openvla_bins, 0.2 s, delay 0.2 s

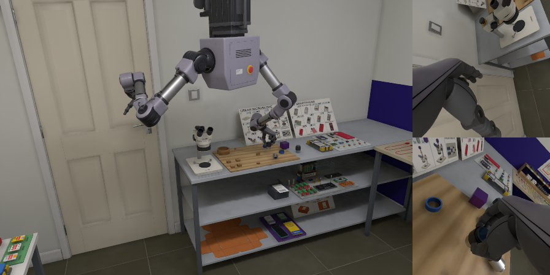R 446 42 2163, 4 94 32, 95 -14 28, 29, tips 15 25 124, 22 68 125, 5 69 125, -12 43 55, -28 40 51. L -427 -143 1773, -38 85 37, -62 6 -78, 96, tips 15 12 123, 26 -106 124, 5 -106 125, -16 -106 122, -40 -102 103. Base. Camera 1639, -5 -94 -33

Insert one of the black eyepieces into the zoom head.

128 128 128 128 128 128 38 128 128 128 128 128 128 128 128 128 128 128 128 128 128 128 128 128 128 128 128 128 254 128 128 128 128 128 128 128 128 128 128 128 128 128 128 128 116 163 128
